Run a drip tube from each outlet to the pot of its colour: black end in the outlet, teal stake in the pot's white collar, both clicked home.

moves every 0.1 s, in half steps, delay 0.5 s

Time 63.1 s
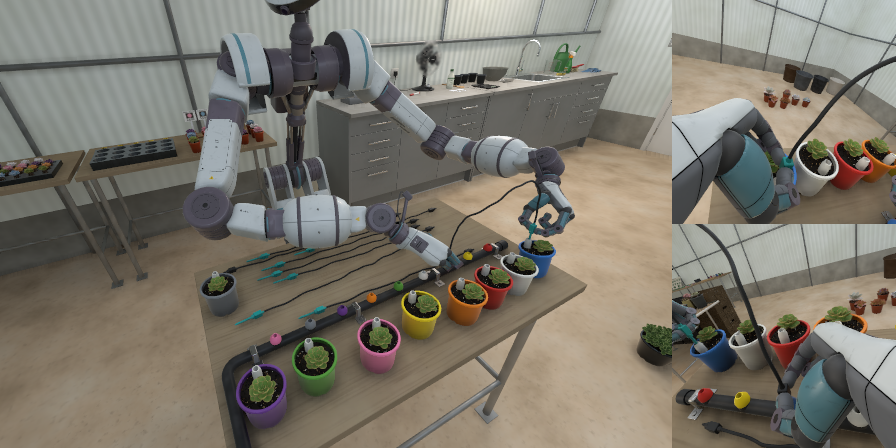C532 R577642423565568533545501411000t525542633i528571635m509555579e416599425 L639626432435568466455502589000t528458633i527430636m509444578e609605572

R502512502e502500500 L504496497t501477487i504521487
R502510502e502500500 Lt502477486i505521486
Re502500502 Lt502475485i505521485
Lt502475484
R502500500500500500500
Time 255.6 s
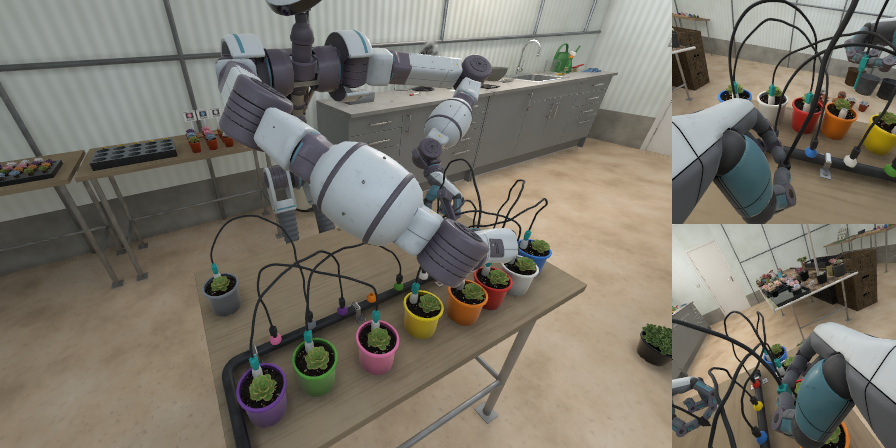C532 R574606391506561579600500492000t525543634i527572635m509556578e460534408 L578630455464578448420502560000t525456633i528428636m509444579e635542584

R500510502
hold
R500500500
hold
hold
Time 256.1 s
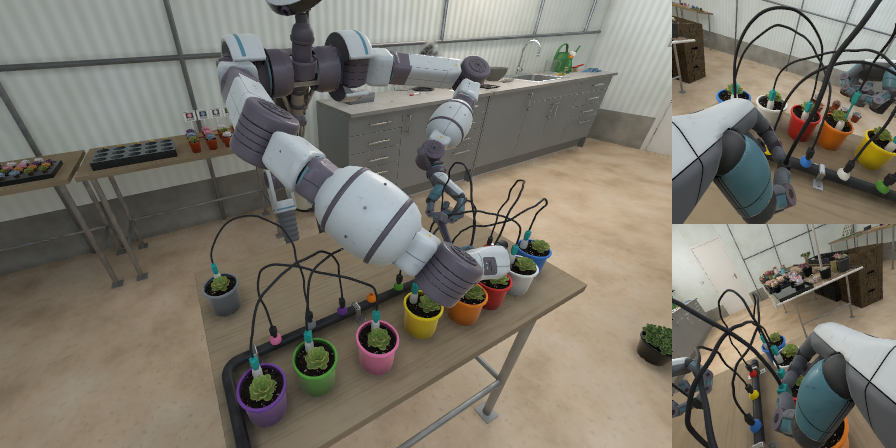C532 R574616392504561579600500494000t525543634i527572635m509556578e462543410 L579628452460571442418501558000t525456633i528428636m509444579e635542586

hold
hold
hold
R498500500501500496500
R498502498503500491500
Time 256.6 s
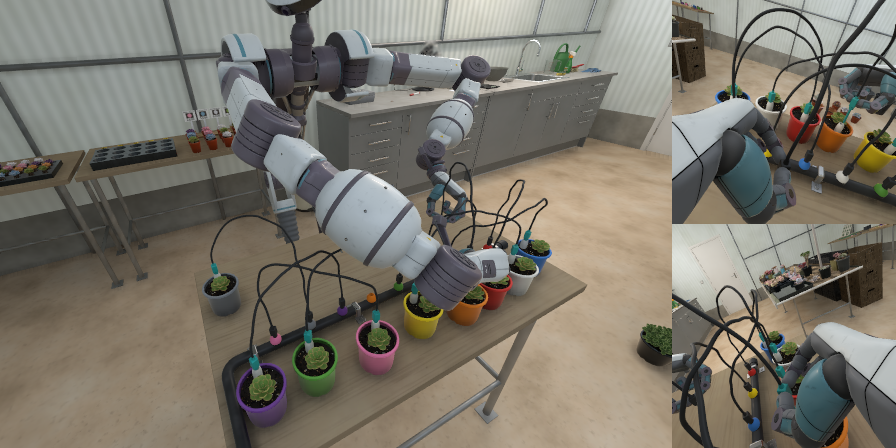C532 R574617392504562579600500494000t525543634i527572635m509556578e462544410 L579627451459571442418500558000t525456633i528428636m509444579e635542586

R498508498503500491500
R500510498
R500512500
R500512502
R500512502
R500512500
R500512498
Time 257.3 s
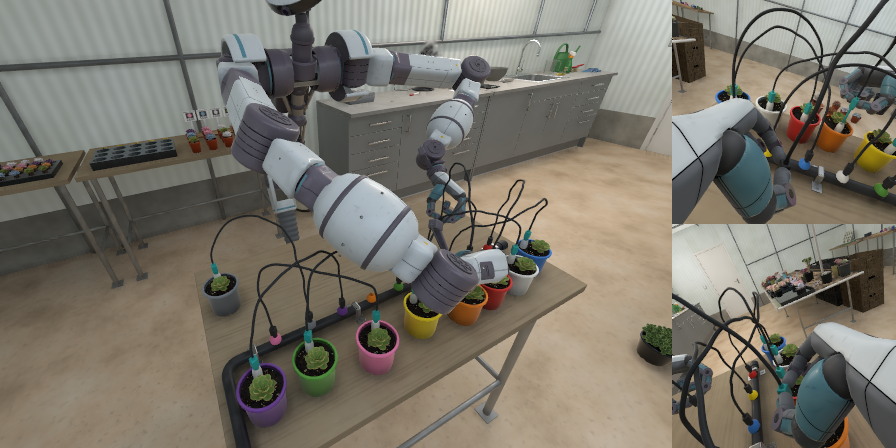C532 R573618392507560579600496494000t525543634i527572635m509556578e462546410 L579627452459571442418500558000t525456633i528428636m509444579e635542586

R500512500
R500512500
R500512500
R500506500t503514493i503488493
Rt503517491i503485492
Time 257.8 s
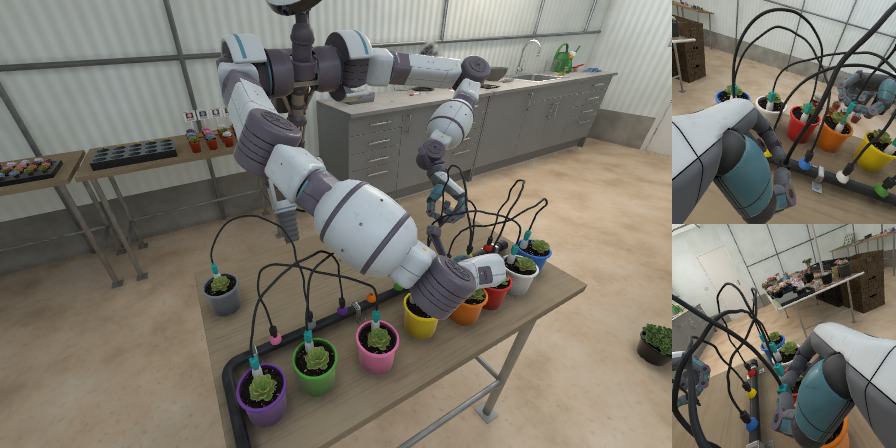C532 R574621392507560580600496494000t525543634i527572635m509556578e462549411 L579627451460571442418501558000t525456633i528428636m509444579e635542586

R498502500t503520489i504483490
Rt503522488i503480488
Rt504525485i505478486
Rt504527483i505476484
R500502500i505476484
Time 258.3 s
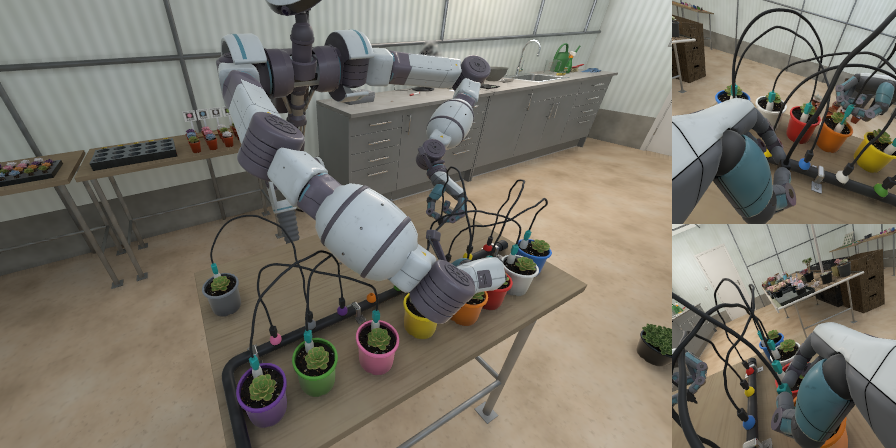C532 R574623392507560579600496494000t525543634i527572635m509556578e464551411 L579627452460571442418501558000t525456633i528428636m509444579e635542586

hold
Rt504527484
hold
hold
R500508500
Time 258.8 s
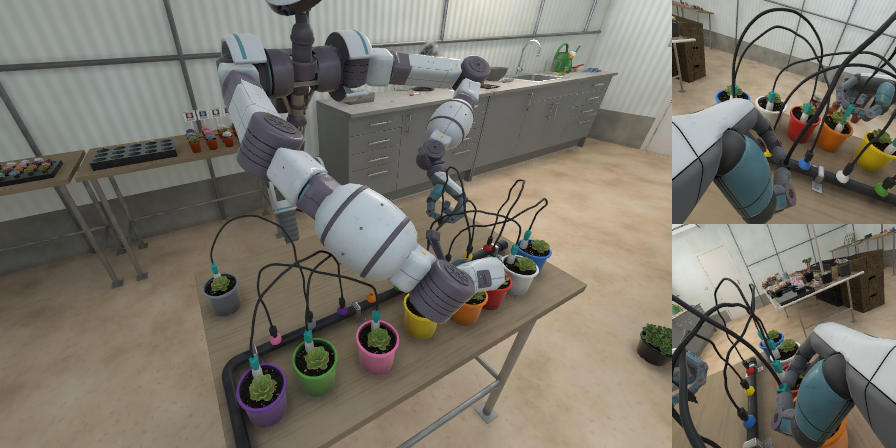C532 R573623392507560579600496494000t525543634i527572635m509556578e463550411 L579627452459571442418500558000t525456633i528428636m509444579e635542586

R500516500
R500522502
R500524502 Lt503489496
R500524500
R500530502
R500536502t502527483
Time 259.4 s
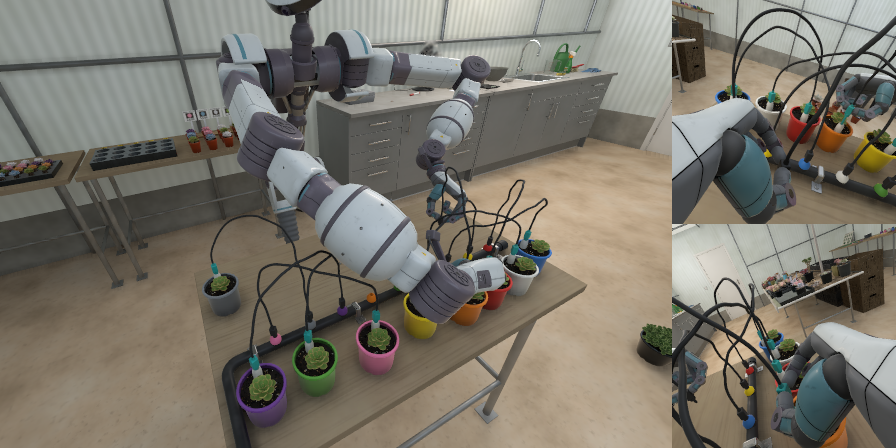C532 R573623392507560579600496494000t526543634i528572635m509556578e463551411 L579627452460571442418501558000t525456633i528428636m509444579e635542586

R501534504
R500532502
R501528504
hold
hold
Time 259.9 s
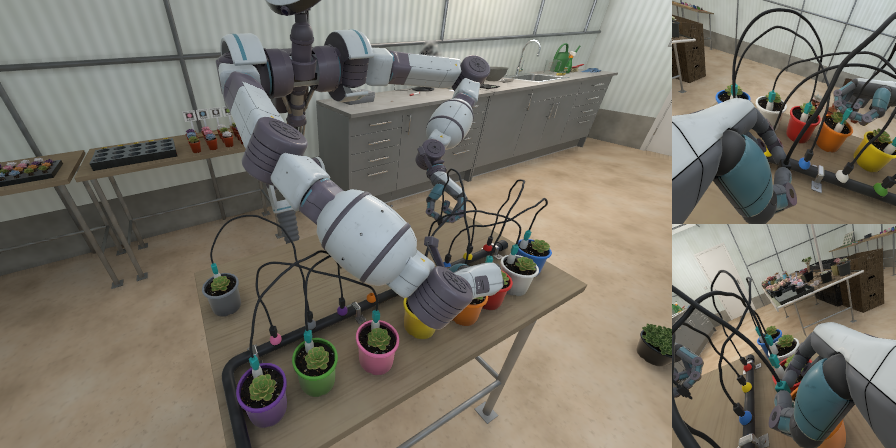C532 R573627392507560579600496494000t528544633i528572635m509556578e465554413 L578627452460571442418501558000t525456633i528428636m509444579e635542586

R500510502
R500504502
hold
hold
hold
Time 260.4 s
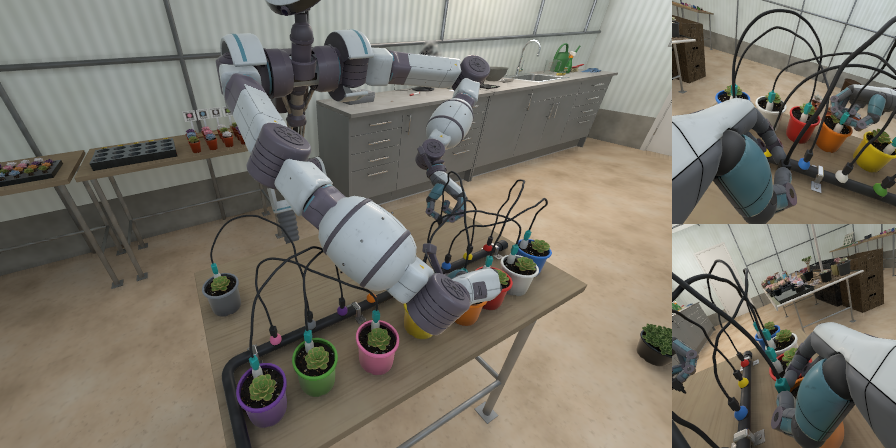C532 R573631392508561579600495494000t526544633i527572635m509556578e467557414 L578627452460571442418501558000t525456633i528428636m509444579e635542586

R500504502
hold
hold
R500508502
R500512502
R500514502
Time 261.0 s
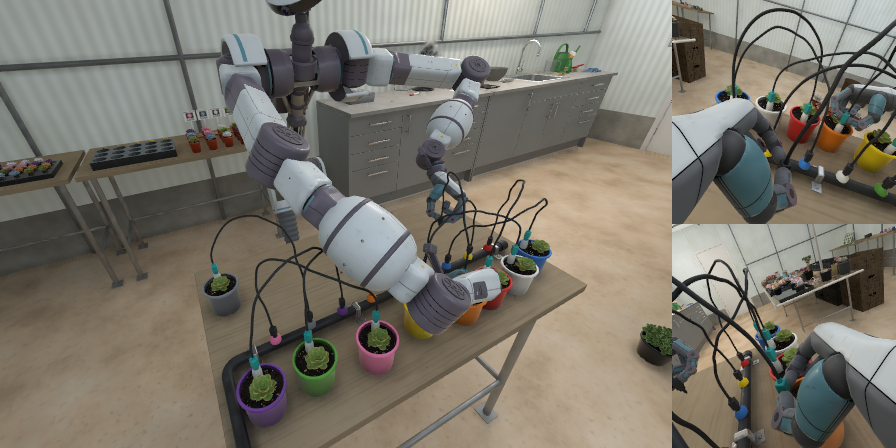C532 R573631392507561579600496494000t525544633i527572635m509556578e466557414 L579627452460571442418501558000t525456633i528428636m509444579e635542586

R500518502
R500520502
R500524502
R501528504
R501530504
R501534504
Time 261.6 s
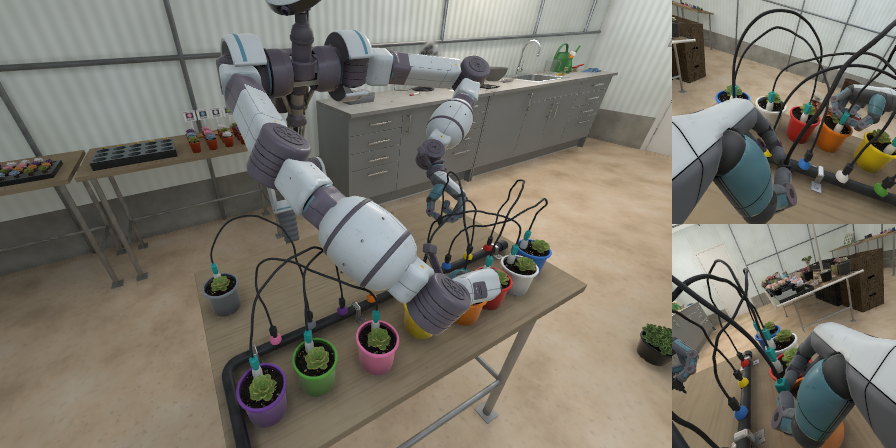C532 R573631392508561579600495494000t525544633i527572635m509556578e467557414 L578627452460571442418501558000t525456633i528428636m509444579e635542586

hold
hold
R499530504
R498522502
R500520502
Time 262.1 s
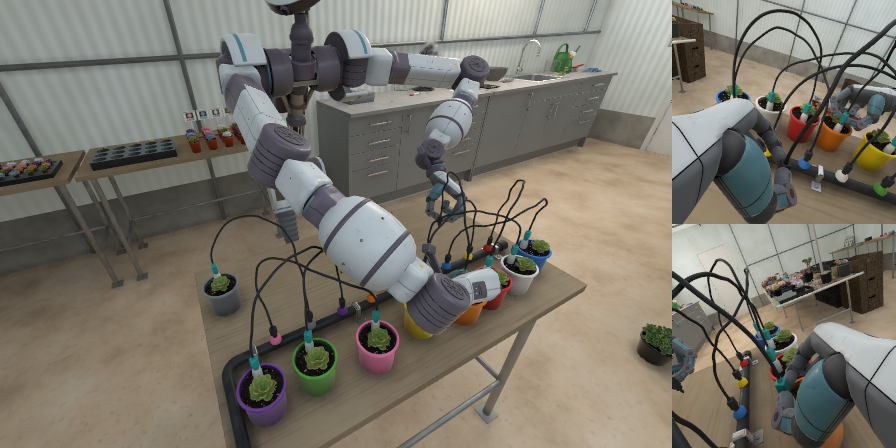C532 R574632392508562578600494494000t526544633i527572635m508555578e467558415 L578627452460571442418501558000t525456633i528428636m509444579e635542586

hold
hold
hold
hold
R498512502t502520489i504481489
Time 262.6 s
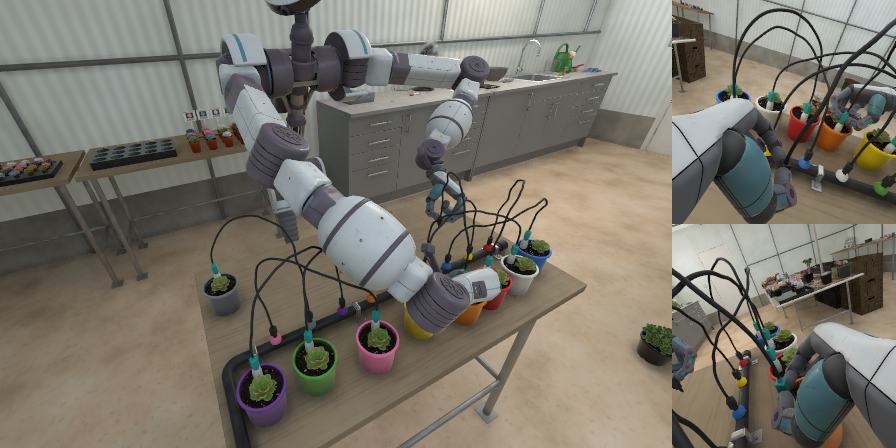C532 R574632392508563578600494494000t526544633i527572635m508555578e466557414 L578627452460571442418501558000t525456633i528428636m509444579e635542586

R498504502t500507497i501493497
R498502502t500499500i501500500
R501498504
R501486504t500499500i500501500
R501472506m499500500
R503462506t501498499i500503499
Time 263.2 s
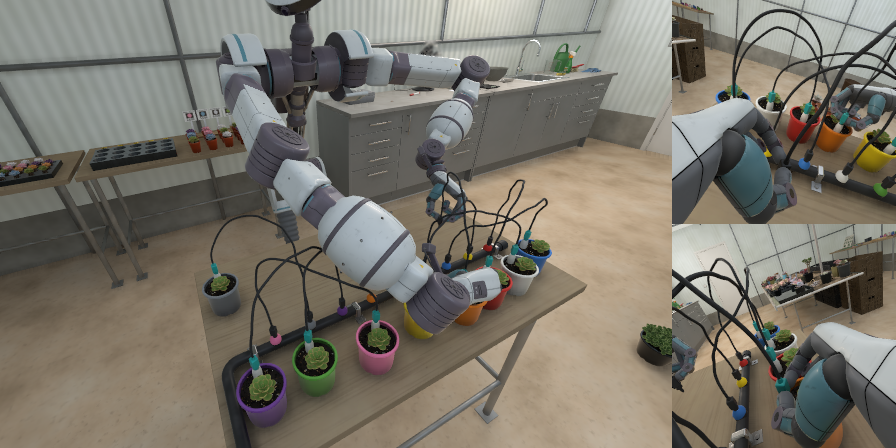C532 R574631392508562578600494494000t525544633i527572635m508556578e466557414 L579627452460571442418501558000t525456633i528428636m509444579e635542586

R503466506t500494499i499507499m500499504
R501480504t500494499i499506500m500500507
Rt499497500m501500507
Rm500500508
Rm500500507
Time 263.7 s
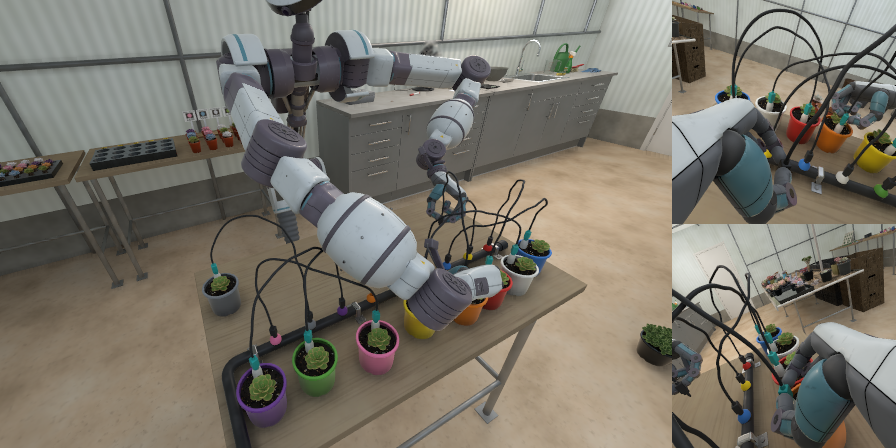C532 R574627392507561579600496494003t525541634i527574636m508556578e464555412 L579627451460571442418501558000t525456633i528428636m509444579e635542586

Rm500499506
hold
hold
R500504502
hold
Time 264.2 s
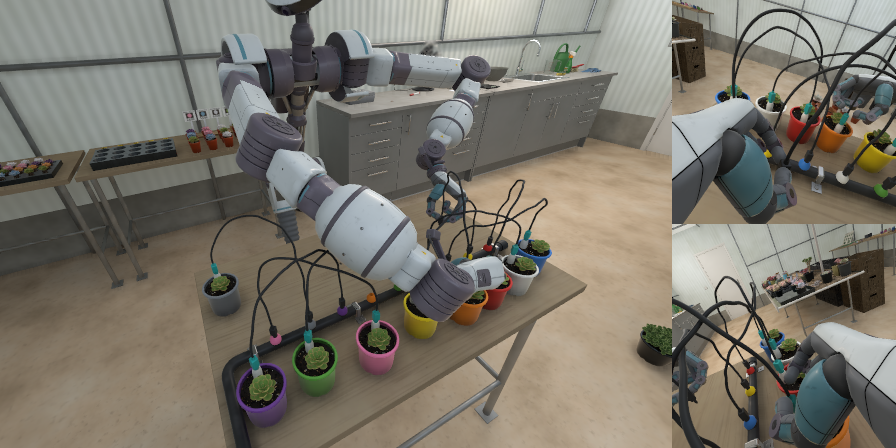C532 R574623393507560579600496494010t525536633i526580635m509555588e463551411 L579627451460571442418501558000t525456633i528428636m509444579e635542586

hold
hold
R500502502t500501500i500498500
R500504502502500502500t499504500i500495500
R500506502
R500506500t500504500i501495500
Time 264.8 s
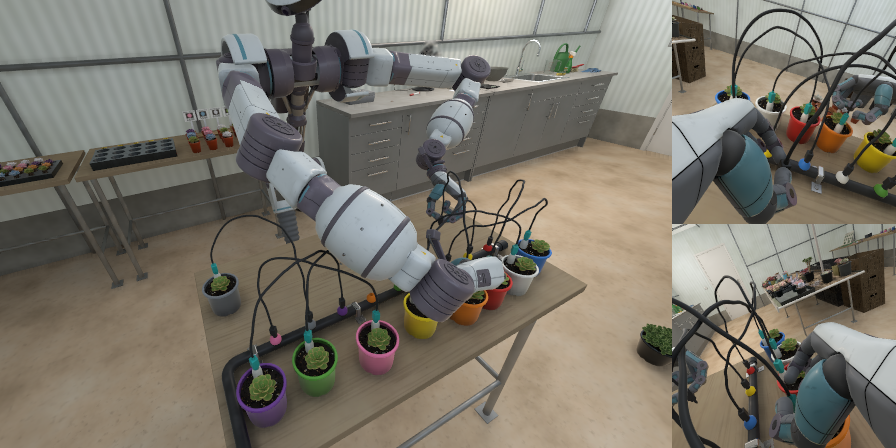C532 R574624393507560579600496494010t525537633i526580635m509554593e463551411 L579627451460571442418501558000t525456633i528428636m509444579e635542586

Ri500495500
R500504498t500502500i500495500
R498506498t500498500i500495500
R498508498i501495500
R498508498i501495500
R500512500t500504499i500498499
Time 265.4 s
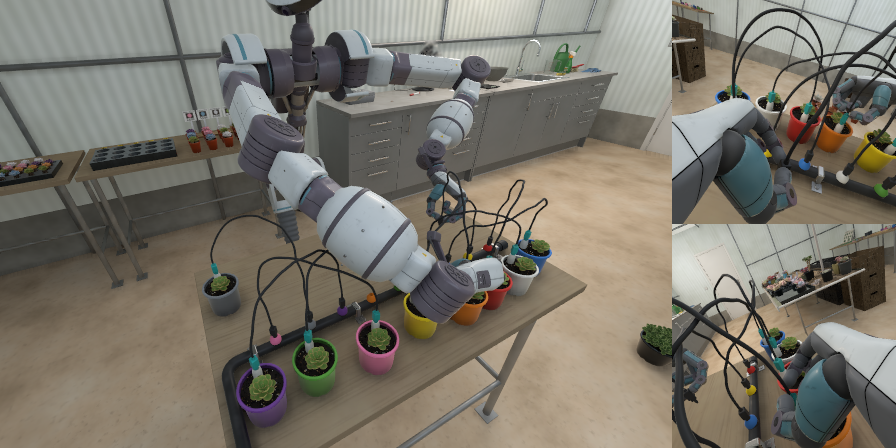C532 R574625393507560580600497494003t524541633i527574635m509554593e463552411 L579627451459571442418501558000t525456633i528428636m509444579e635542586

R498516502t502514495i502491495m500500497
R498518502t503523489i503484489m500499496
R498518502t504528484i505478485m500500496
R500518502t503528484m500500496
R500520502i504480487m500500496
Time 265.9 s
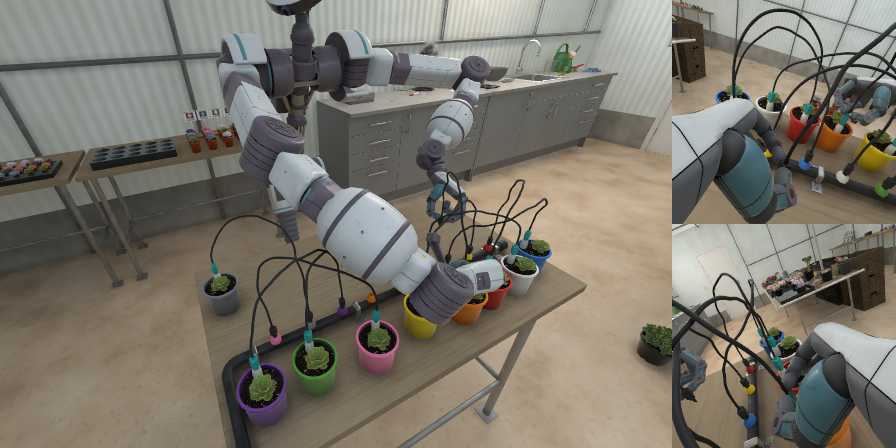C532 R574625393507560580600496494000t524539633i528566635m509554593e464553412 L579627452460571442418501558000t525456633i528428636m509444579e635542586

R500524502m500500496
Rm500500496
R498522502i504480487m500500496
R498510500
R498498498t503528483m500501497e497488496
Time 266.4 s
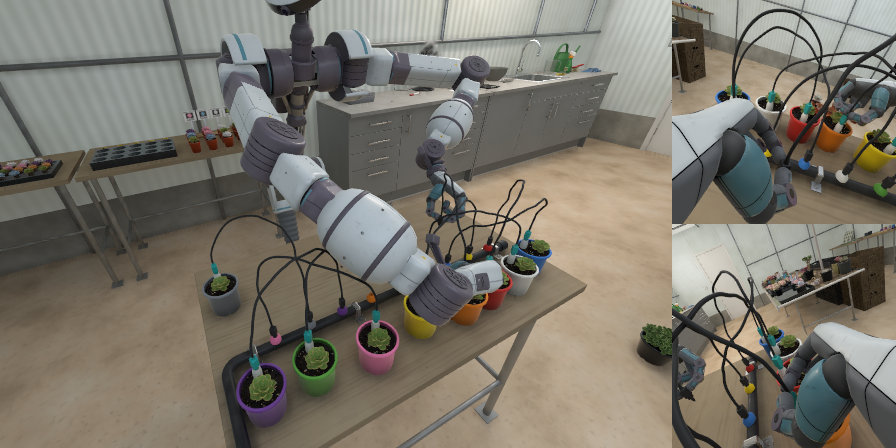C532 R574626393507560580600496494000t525543633i528564632m509554587e464554412 L578627452460571442418501558000t525456633i528428636m509444579e635542586

R500496498e497488496
hold
Rt503527483i504479487m500501499
Rm500501499
hold
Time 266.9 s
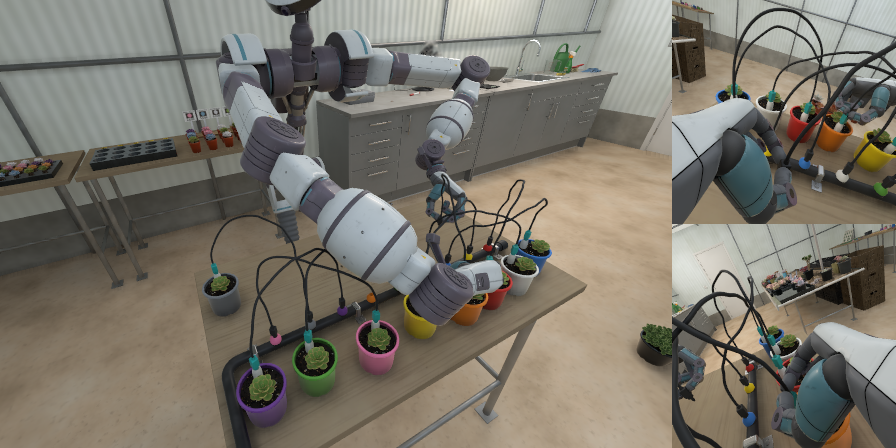C532 R574626393507560580600497494000t525544633i529564632m509554581e464553412 L579627452459571442418500558000t525456633i528428636m509444579e635542586

R500500500t504528482i505478486
hold
hold
hold
hold
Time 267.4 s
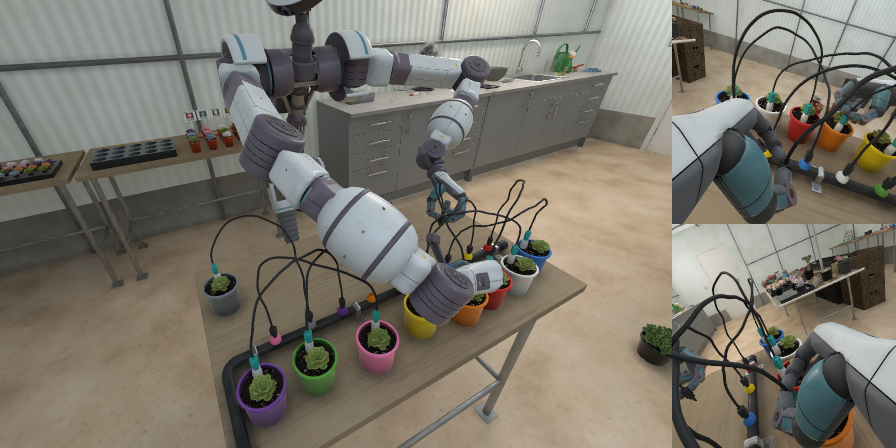C532 R574626393507560580600497494000t525545634i529563633m509556579e464552412 L579627451460571442418501558000t525456633i528428636m509444579e635542586

hold
Rt503526483i504480487
Rt501514492i501493495m500499505
Rt500498499i499510501m500501509
Rt499491499i497517502m500499512
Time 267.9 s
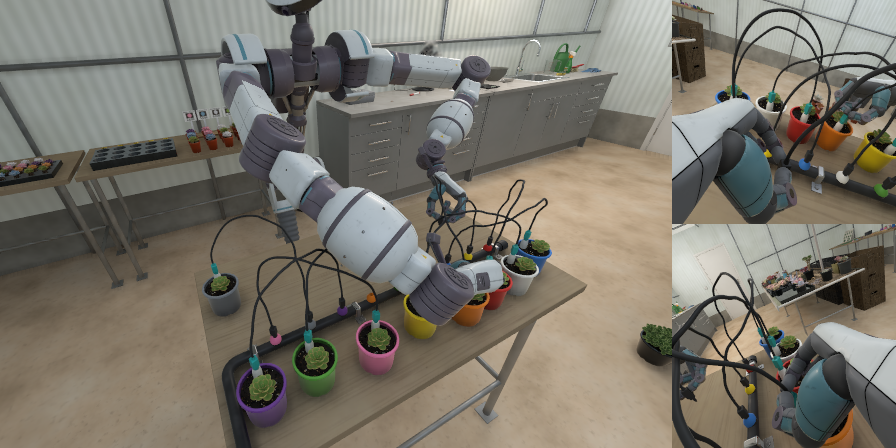C532 R574625393507560580600497494000t525545634i528563633m509556579e464552412 L579627451460571442418501558000t525456633i528428636m509444579e635542586

R500500500t499489500i497518503
Rm500499505
Rt500497500i500503500
Ri500499500
Rt500501500
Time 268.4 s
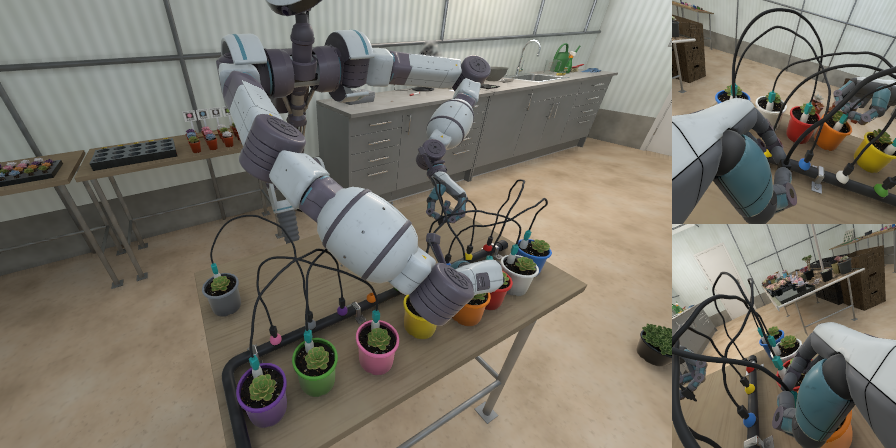C532 R574626393507560580600497494000t525544633i528569633m509555586e464552412 L579627451459571442418501558000t525456633i528428636m509444579e635542586

hold
hold
hold
hold
R500500500
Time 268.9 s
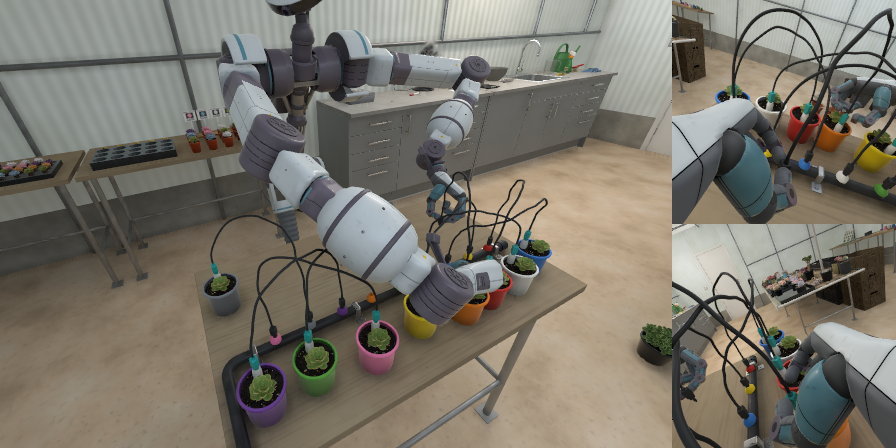C532 R574625393507560580600497494013t524535633i526582635m509554593e464552412 L579627451460571442418501558000t525456633i528428636m509444579e635542586

R500498500
hold
hold
hold
hold
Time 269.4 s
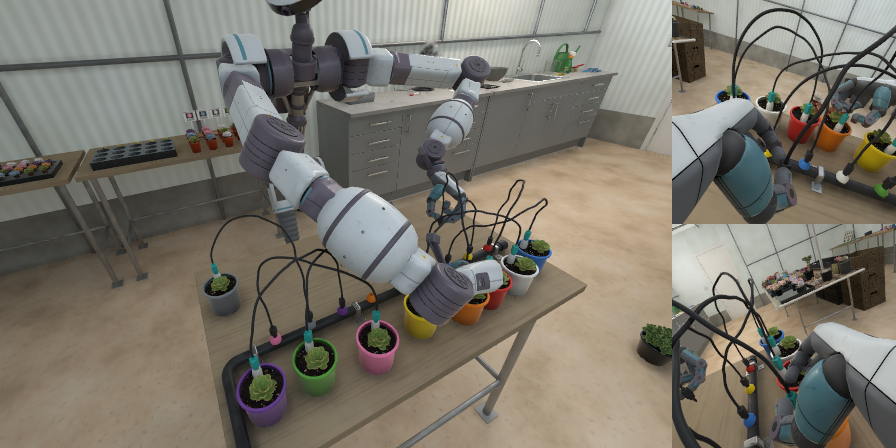C532 R574625393507560580600497494012t524535633i526582635m509554593e464552412 L579627451460571442418501558000t525456633i528428636m509444579e635542586

hold
R499486482i500499500 L488502490500496500500
R498466464t500500499i500498499 L476502478500492500500
R497434456498506500500t501505498i501494498m500500498 L461498460500490500500t502488495i502515491e506516428
R498414466498510500500t501500500i500499500m499500500 L455490449500490500500t502489496i502513492e503516412
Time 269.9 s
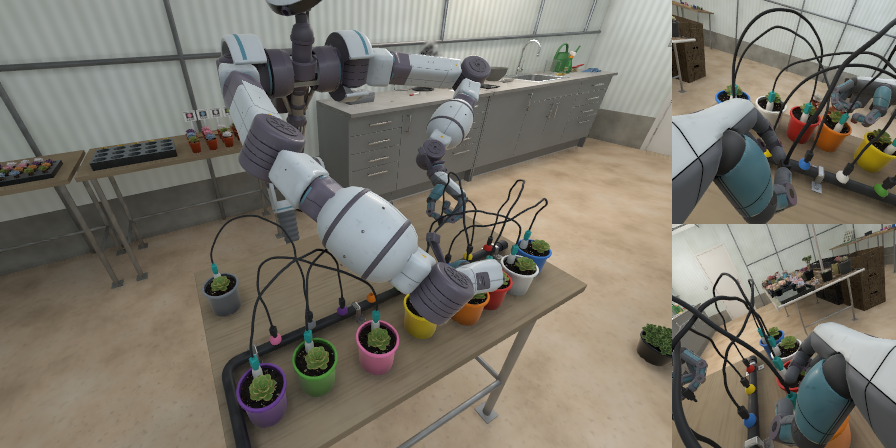C532 R574625393507560580600497494012t524535633i526582635m509554593e464552412 L579627451459571442418501558000t525456633i528428636m509444579e635542586

R495394481498518502500t501505499i501496499m500500498 L448484442500490500500t502487495i503514491e501516400
R489392498500522502500t500498501i500503501m500500501 L443482441500490500500t502488495e497518395
R467402512498526502500 L444480443500490500500t501489495e493518398
R447416521498530502500i499503501 L446480444500490500500t502488495e488516403
R420442532498532502500m500500501 L439486451500490500500t501489496e482524404
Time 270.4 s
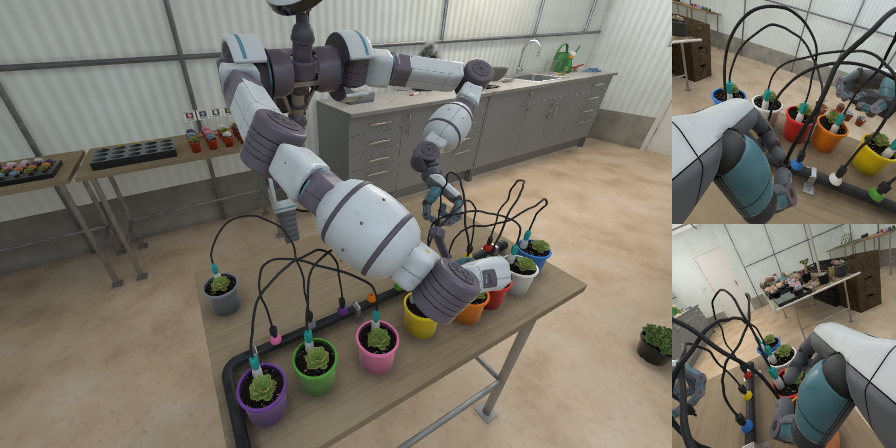C532 R574616387509560579600497492008t524538632i526578634m509554592e465549412 L574627446462571440415500553000t525456633i527428636m509444579e635545578

R401460541498534502500 L430486457500490500500t502488495e475546411
R388480545498532502500 L420492471500490500500e469574424
R384490546498532502500 L414496484498490500500i500515490e462586431
R386496546499530504500 L413500499498490500500t502485493i501518489e455590439
R388504547499528504500 L414502508498490500500t503481491i504520487e450590444
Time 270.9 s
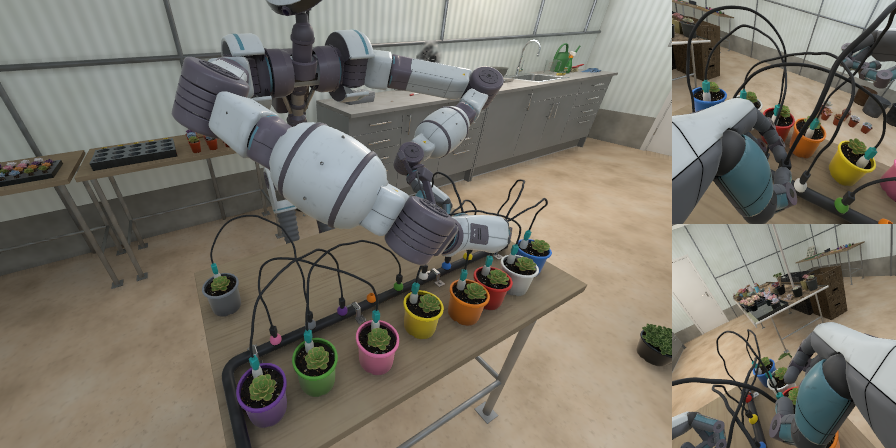C532 R567593388524562575596499471010t524536633i526580635m509554592e441524403 L560622432467570437411500546000t526456633i530428636m509444579e634549553

R390514547499528504500 L416508516500488500500t503478488i505522485e443598453
R390524545499528504500 L416512518498488500500t504476486i506524483e434610460
R392526545498528502500 L416514506498488500500t504474485i506525482e419620463
R394538544499528504500 L417520492500484500500e405628463
R398542544499528504500 L435518462498482500500e397618465
